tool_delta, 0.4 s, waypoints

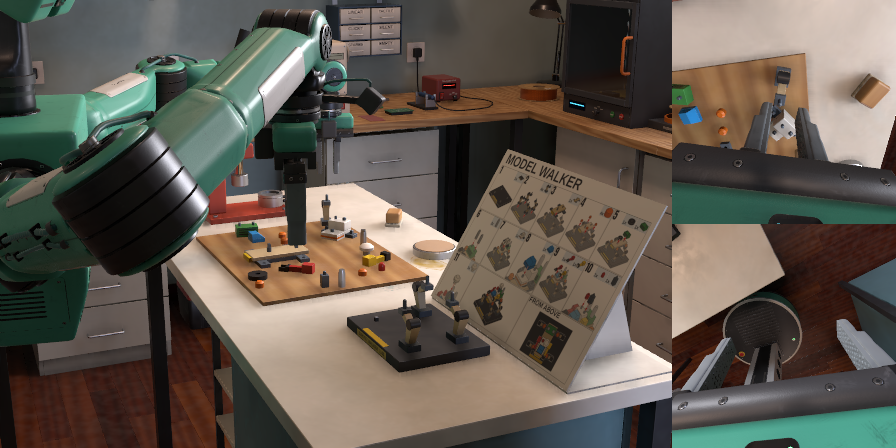R -51 315 1086, 0 100 0, 7 0 -100, 110. L -23 486 2089, 0 100 -1, 99 1 10, 26. Base. Camera 1425, 0 28 96, 100 1 0

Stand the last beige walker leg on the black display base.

R500500500500500500500 L515498528499501501500 B500500500
